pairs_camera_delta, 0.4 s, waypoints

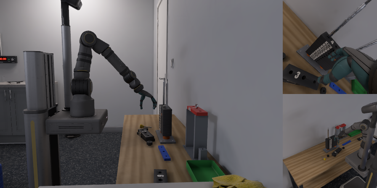R 39 82 1319, 1 99 11, 100 -2 3, 62, tips 13 2 104, 20 77 106, 6 77 105. Base. Camera 438, 0 -99 -13

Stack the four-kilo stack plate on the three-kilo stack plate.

position x=+65 y=-42 z=-2 rotation rx=-1.4 ry=+6.0 rz=+1.0 grip=-1 thumb thumb_x=+0 thumb_y=+0 thumb_z=+0 index index_x=+0 index_y=+0 index_z=+0 middle middle_x=+0 middle_y=+0 middle_z=+0 | base forward=+0 left=+0 turn_left=+0.0
